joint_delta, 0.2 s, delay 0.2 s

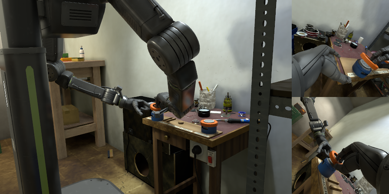R joints 15 48 -67 87 -2 37 28, 371 -90 624, 31 66 -69, 18 67 72, 8, tips 13 27 104, 20 48 105, 5 48 105, -9 36 47, -18 35 43. L joints -6 24 -40 87 -56 7 142, 382 15 586, 8 -89 -44, -100 -9 0, 45, tips 12 0 105, 13 -78 105, 5 -37 62, -8 -34 55, -18 -33 50. Torso joints 621. Base. Camera -233 -819 858, 58 79 -19, 80 -60 -4

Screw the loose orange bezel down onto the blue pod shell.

R474489525488513520465492t500506498i499496499m499496498r500500501l500499501 L500500500500500500500501t500500500i500500500m500500500r500500500l500500501 B500500500
